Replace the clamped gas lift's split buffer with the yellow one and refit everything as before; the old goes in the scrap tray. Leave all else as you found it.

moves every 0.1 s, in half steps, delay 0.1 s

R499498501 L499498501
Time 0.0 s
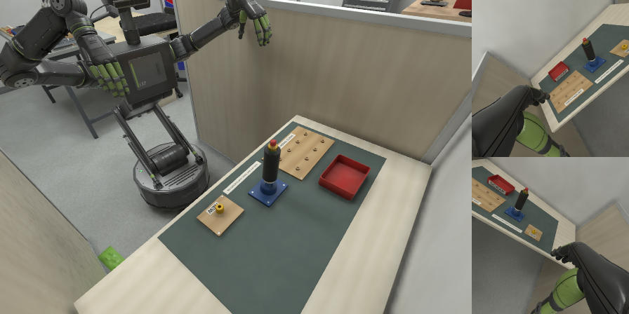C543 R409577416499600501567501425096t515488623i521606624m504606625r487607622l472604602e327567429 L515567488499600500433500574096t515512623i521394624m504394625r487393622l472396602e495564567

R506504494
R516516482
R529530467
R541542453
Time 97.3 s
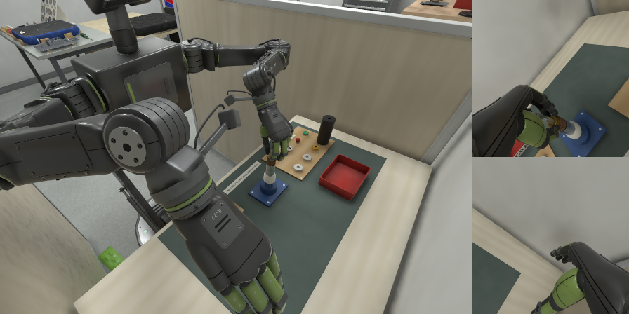C543 R500584282499600500576501435096t515488623i521606624m504606625r487607622l472604602e409554313 L526617379501600498448502586014t516468624i524441625m506437625r490460563l479461556e538577474

Lm500503499r500500497l500499498
Ll500499498
L498492501
L498480501r500499498l500499499
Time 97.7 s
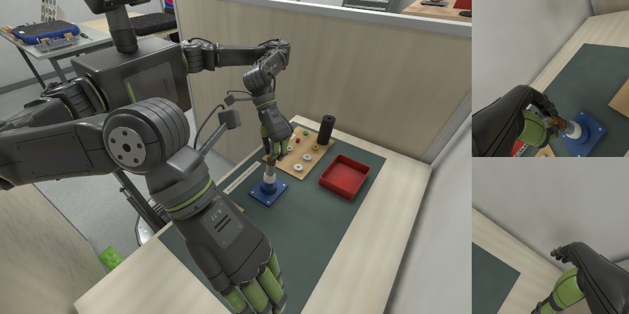C543 R500584282499600500576501435096t515488623i521606624m504606625r487607622l472604602e409554313 L526617380501600498448502586014t516468624i524441625m506437625r490460560l479460554e538577474

L498462501
L499444503
L499430503
L498420501r500499499l500500499
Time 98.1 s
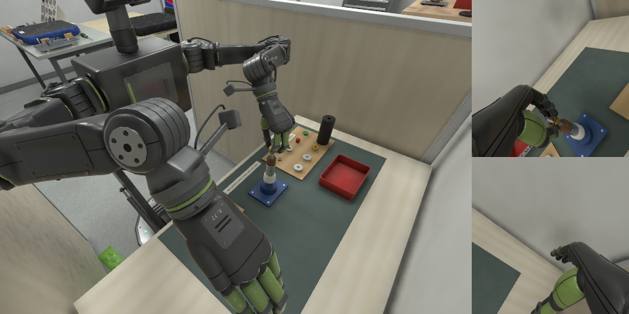C543 R500584282499600500576501435096t515488623i521606624m504606625r487607622l472604602e409554313 L526606380501600498448502586014t516468624i524441625m506437625r490459558l478459553e538572473

L503438512
L513474535
L523516554
L527550564
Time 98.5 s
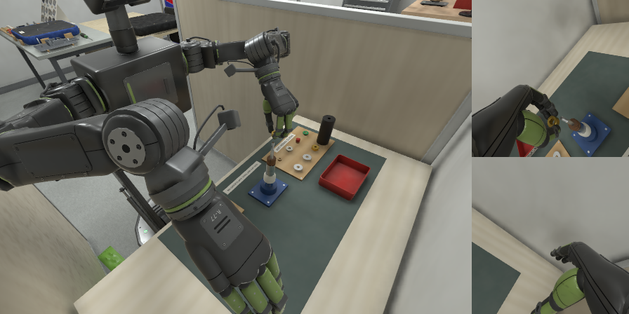C543 R500584282499600501576501435096t515488623i521606624m504606625r487607622l472604602e409554313 L527598384501600498448502586014t516468624i524441625m506437625r490458557l478459552e538569475

L527568568e487532584
L527570568e479526582
L526568566e475520580
L525572565
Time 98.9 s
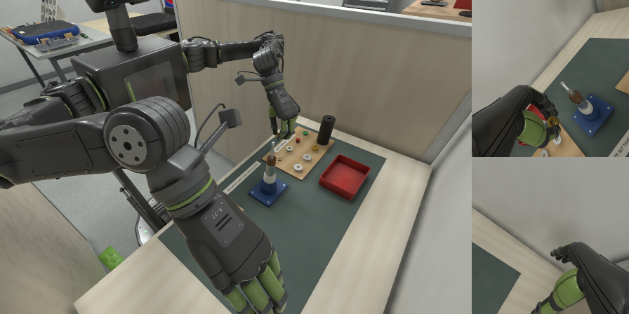C543 R500584283499600500576501435096t515488623i521606624m504606625r487607622l472604602e409553313 L534613398501600498448502586014t516468624i524441625m506437625r490458557l478459552e535575493

L525572565
L524572563
L520576554
L515578538
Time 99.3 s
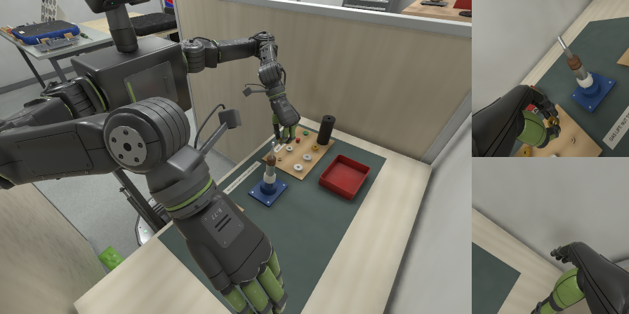C543 R500584283499600500576501435096t515488623i521606624m504606625r487607622l472604602e409554313 L539631413501600498449502586014t516468624i524441625m506437625r490458557l478459552e526580511

L508570523
L502554511
L499532503
L497512499
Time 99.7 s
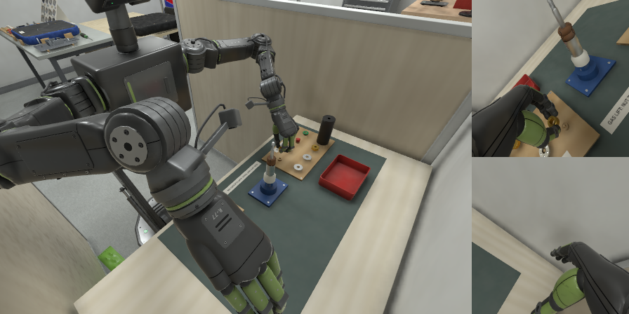C543 R500584282499600500576501435096t515488623i521606624m504606625r487607622l472604602e409554313 L541643416501600498449502586014t516468624i524441625m506437625r490458557l478459552e525582513

hold
hold
Lt499494498i500501500
hold
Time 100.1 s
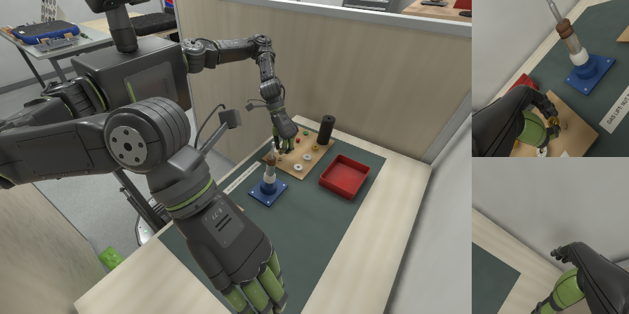C543 R500584283499600500576501435096t515488623i521606624m504606625r487607622l472604602e409554313 L541644416501600498448502586014t516468624i524441625m506437625r490458557l478459552e525583513

hold
L499496498
hold
hold
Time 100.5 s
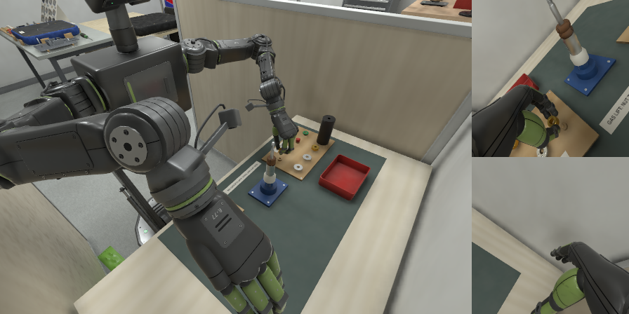C543 R500584283499600500576501435096t515488623i521606624m504606625r487607622l472604602e409554313 L541644416501600498448502586014t515468624i524440625m506437625r490458557l478459552e525583513

hold
L497514499
L497530499
L497534499
L497528499
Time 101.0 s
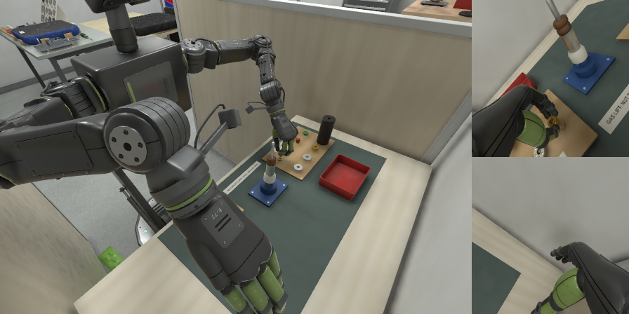C543 R500584283499600500576501435096t515488623i521606624m504606625r487607622l472604602e409554313 L541648416501600498449502586014t515468624i524440625m506437625r490458557l478459552e525584512

L498522501
L498516501
hold
hold
